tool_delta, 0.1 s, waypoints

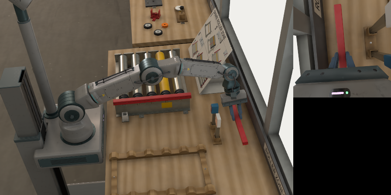R 328 1301 1319, 17 93 -33, -99 16 -5, 23. Base. Camera 1367, -4 66 75, 100 7 0

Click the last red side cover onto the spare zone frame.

R529485419508500503477 B500500500
